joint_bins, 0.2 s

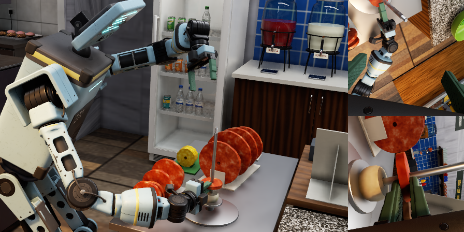R joints 53 25 -32 69 130 -47 -8, 613 -119 120, 44 90 0, 0 0 100, 12. L joints 129 14 -70 73 -78 81 -75, 565 -41 489, 18 -54 -82, 60 -60 53, 110. Torso joints 423. Base. Camera 641 -1656 869, -10 95 -30, 99 12 5

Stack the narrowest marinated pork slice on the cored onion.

129 126 126 120 134 126 119 0 128 128 128 128 128 128 128 255 128 128 128 128
